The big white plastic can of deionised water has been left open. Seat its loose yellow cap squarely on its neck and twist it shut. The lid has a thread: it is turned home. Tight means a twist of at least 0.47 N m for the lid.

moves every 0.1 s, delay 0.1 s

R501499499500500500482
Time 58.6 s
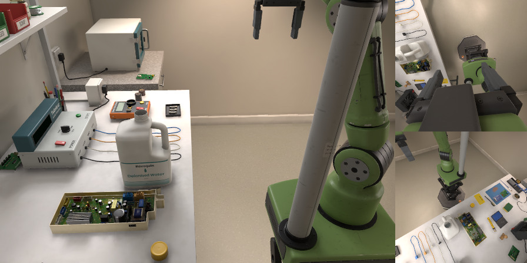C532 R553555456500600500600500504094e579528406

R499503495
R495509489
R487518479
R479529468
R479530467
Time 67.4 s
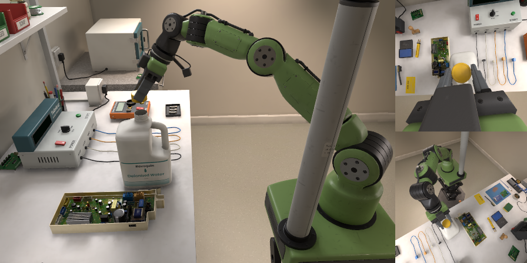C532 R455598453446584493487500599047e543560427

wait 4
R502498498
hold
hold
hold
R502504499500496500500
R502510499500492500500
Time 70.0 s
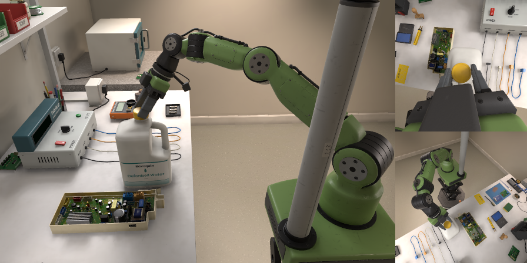C532 R455613453448584482466500594047e543567433

R502501499500510500500
R501501499500520500500
R501501500500527500500
R501501500500532500500
R502501500500534499500
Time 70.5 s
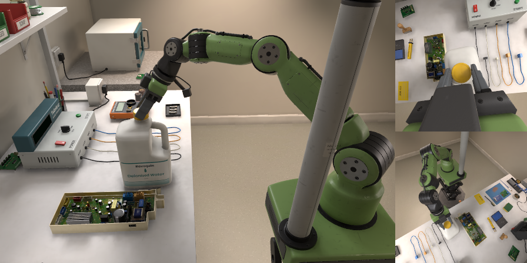C532 R454613453445584499498500600047e546559429

R502501500500534499500
R502501500500534500500
R502501500500534500500
R503502500500534499500
R503502501500534499500
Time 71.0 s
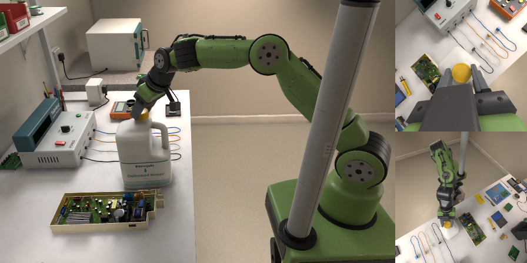C532 R455613454455584531557500582047e541554417

R504502501500534499500e459539465
R504502501500531500500e459550467
R503502501500527500500e466552475
R502501500500523500500
R502501499501517500500
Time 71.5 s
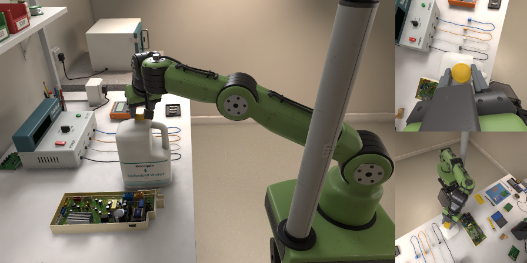C532 R455614454478584549592500540047e524572401

R502501499501511500500
hold
R502501499
hold
hold
R502500499501500500519
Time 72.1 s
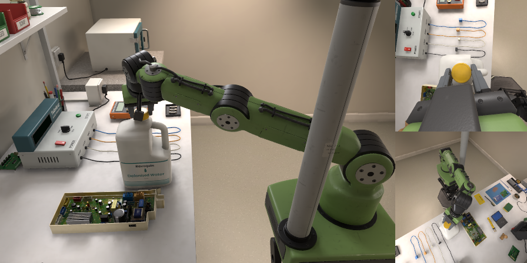C532 R455614454485584552596500527047e521580401

R502498499
hold
R502498499500499500500
R501498499500495500500
R501498499501489500500
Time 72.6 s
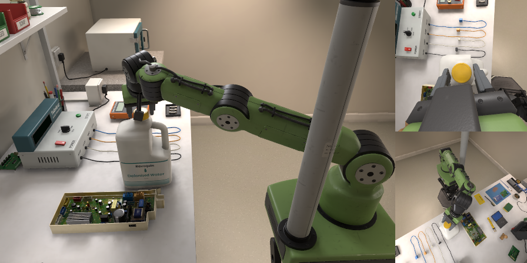C532 R455613454485584552596500528063e521580401

R501498498501481500500e504490499
R501498497501475500500e501501504
R503499498500474500500
R504500499500477499500
R503501499500478499500e497509504
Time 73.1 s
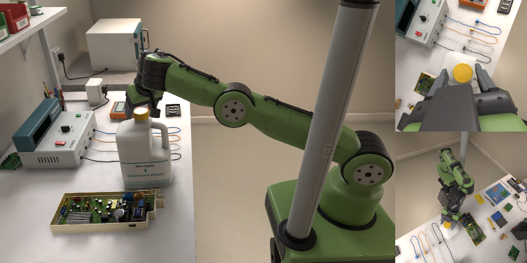C532 R454613454467584544580501559066e521578401

R501500498500478499500e502499505
R502499499500479500500e507485509
R502499498501479500500e510480512
R501498497501479500500e511483515
R501498496500478500500
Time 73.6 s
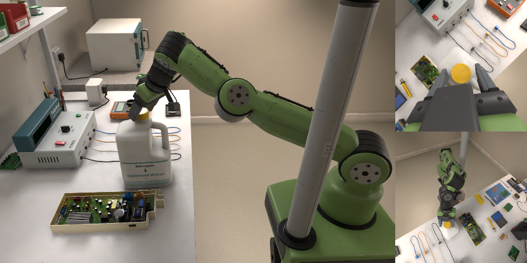C532 R455614454453584528552500586066e523576405

R500498496500472500500
R499498497500465501500
R499497498500462501500
R502499497500463500500
R506503495499469499500
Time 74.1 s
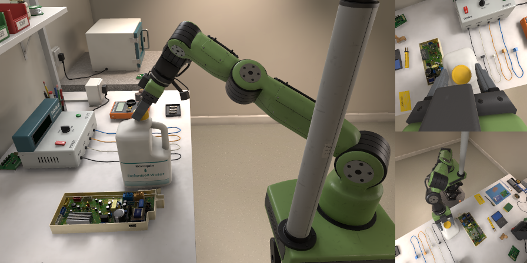C532 R453613454444583501499499600066e532571422

R504501495499476499460
R503500497499485500460
R503500498500492500460
hold
R502499498
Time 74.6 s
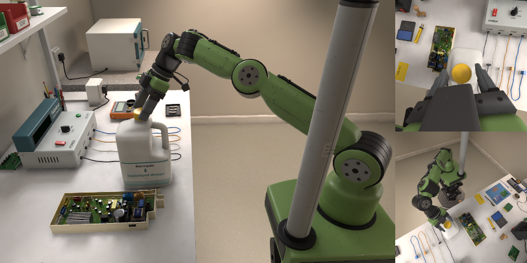C532 R454614453450584479462500592065e535574428

R501499498500500500460
R501499498500500500490
R501499498500500500490
R501499498500500500490
hold
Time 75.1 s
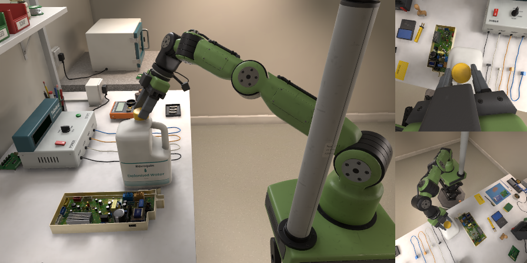C532 R454614453450584479461500592047e534575428

hold
R501499498500505500500
R500499499500511501500
R499500499500520501500e500490493
R499500500500528501500
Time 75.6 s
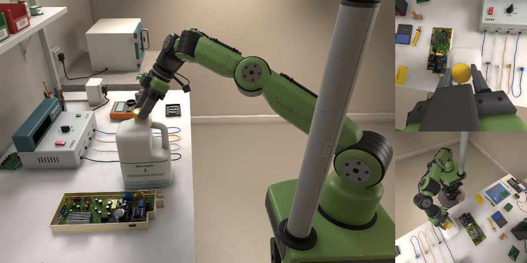C532 R454614453448584483468500595047e535572428

R498500501500533501500e488499480
R500500501500535500500
R502502500500535499500
R503502500500535499500
R502502500500532500500e491502477
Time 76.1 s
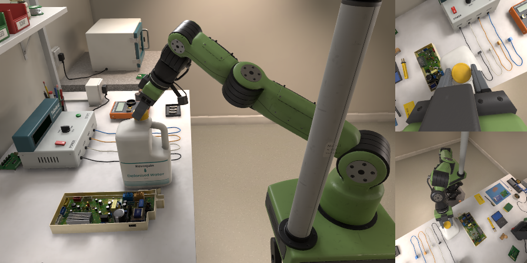C532 R454614454448584518532500595047e528571414

R501501500500528500500
R500501500499524500500
R501502500499521500500e499499497
R501502500500519500500
R504503499499520500500
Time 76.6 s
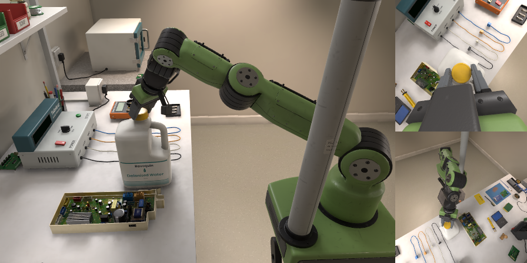C532 R454614454460583538570500572047e526570408

R503502501499520499500
R503502501499520500500
R503502501499521500500
R503502501499521500500
R504502501500517500500
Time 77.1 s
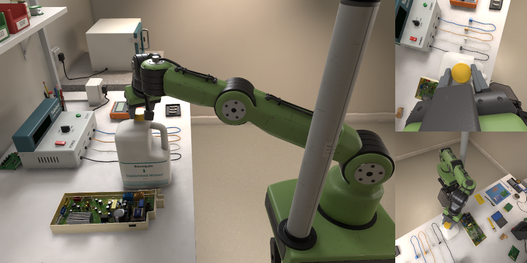C532 R455614454477584549591500542047e522575400

R504502501500513500500
hold
R504502501500503500500
hold
hold
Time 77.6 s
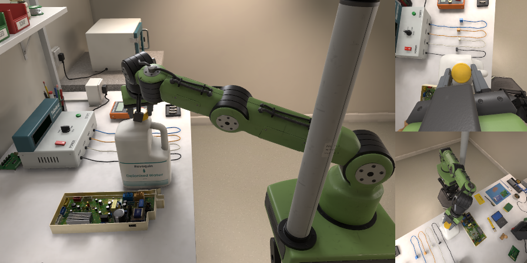C532 R455614454485584552596500528047e520580400

R503500500500501500519
R503499500
R503498500
hold
R501498499500495501500
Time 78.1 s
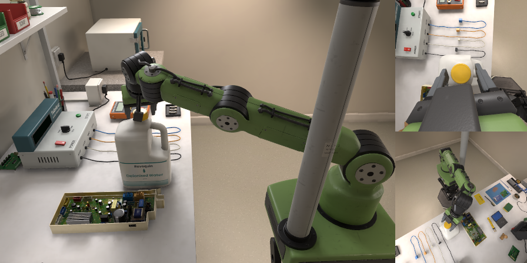C532 R455614454485584552596500527066e520580401

R501499498500489501500
R501499498500481500500e504490500
R501498498501475500500e500503505
R501498498501472500500
R503500498500470499500e498510505
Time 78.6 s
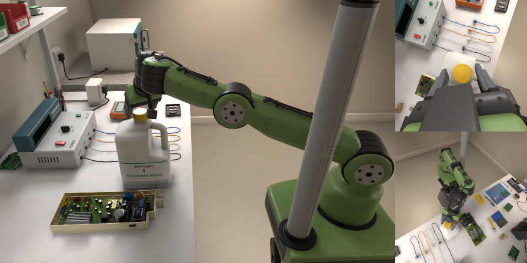C532 R454613454469583545583501555066e521578401

R503501499500470499500e502498507
R503500498500473499500e507486510
R502499497500476499500e511481514
R501498496500478500500e511484516
R500498496500474500500e512489523
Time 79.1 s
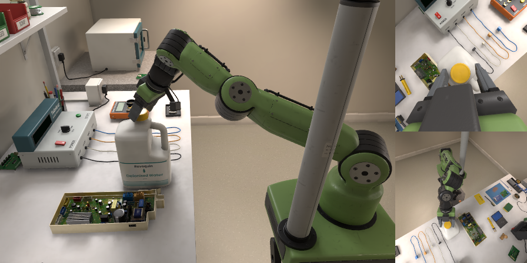C532 R454614454452584525547500588066e523576405

R500498496500467500500e517490535
R500497497501463501500e525490545
R500497498500463501500
R503500496499468500500
R506503494499475498460
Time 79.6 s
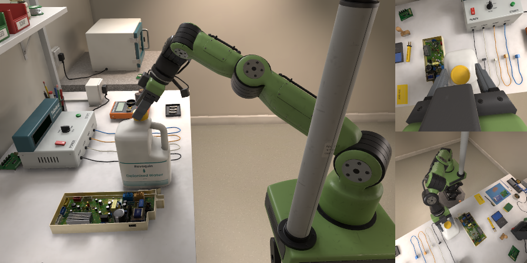C532 R453613454446584495489499599066e534570423

R503501495500484500460
R502500497500491500460
R502499499499496500500
R502499499500498500460
R502499499500499500490
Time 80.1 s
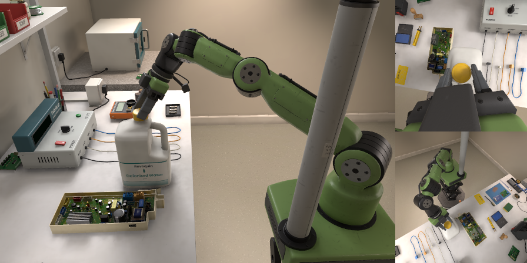C532 R454614453449584482467500594047e535572427

R502499499500500500490
R502499499500500500490
hold
hold
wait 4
R503499499
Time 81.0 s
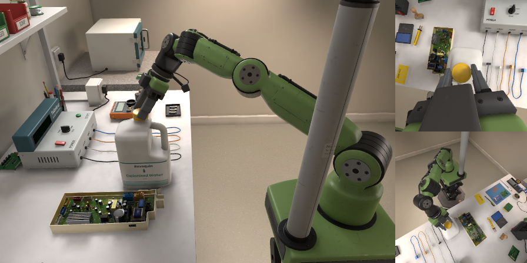C532 R454614453449584482467500594047e535573428

hold
hold
R503500499500505500500
R502500499500510500500
R501501500500518501500e499495494
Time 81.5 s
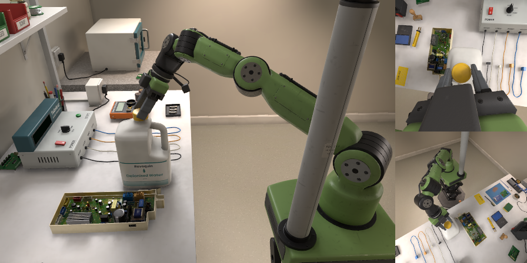C532 R454614453448584484471500596047e535572427

R501502500500524501500
R500503501500528500500
R501503501500529500500
R502506501500529500500
R502508501500529499500e482500466
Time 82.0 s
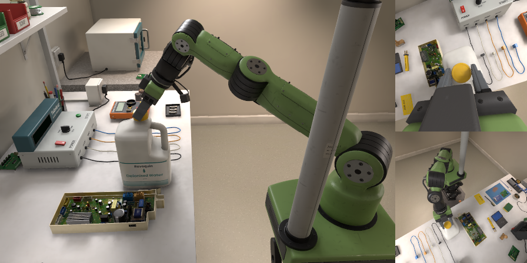C532 R454614453445583510517500598047e532570421

R502510501499530498500
R503511501499529498500
R503511500499524499500
R501509500500516500500
R501509500499512499500
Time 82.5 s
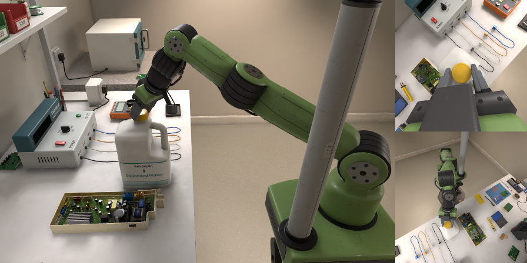C532 R454614454455583534561500579047e527570409

R502511500498511498500e496509502
R502511500498511498500
R505512499498513497500
R504512501497516497500
R504512501497518498500
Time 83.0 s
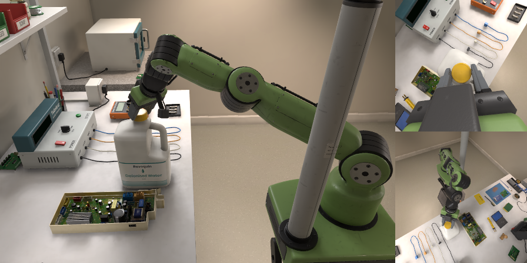C532 R454614454462582542575500567047e526571407

R504512501498518498500
R505512501498519498500
R505512501498518499500
R505511501498515499500
R505511500498511498500
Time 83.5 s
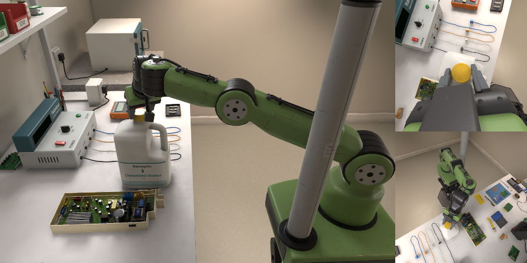C532 R454614454474583550589501546047e522575400

hold
hold
hold
R503506499499502499500
R503502499500500500540
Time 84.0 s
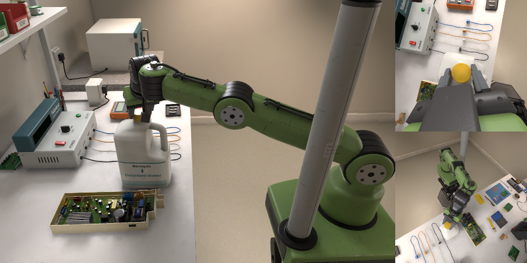C532 R454614454477583552592500540047e521577399

R503500499500500500540
R503499499500501500540
R503498499500501500540
R502496498500500500532
R502493498
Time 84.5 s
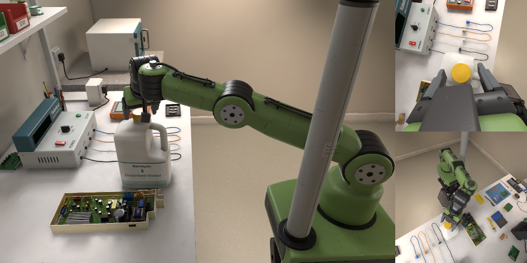C532 R455614454477582552592500540084e522576399

R503487498
R508477497
R513469494
R520468490e509478493
R524469488e512475491
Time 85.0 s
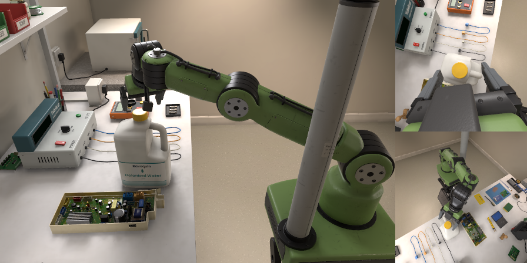C532 R458603453477582552592500540094e524571398

R527473488
R528478488
R523485490e519473498
R516491493e515480500
R509496496
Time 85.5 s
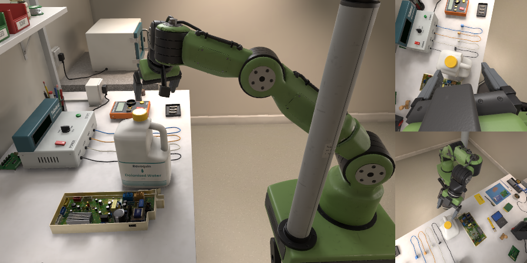C532 R469592447477582552591500540094e533556395

hold
hold
hold
hold
hold
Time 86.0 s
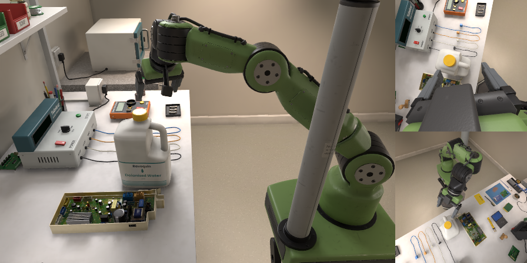C532 R470591447477582552592500540094e535553395

hold
hold
hold
hold
hold
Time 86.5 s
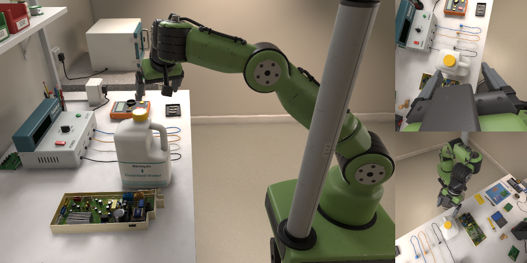C532 R470591447477582552592500540094e535553395

done
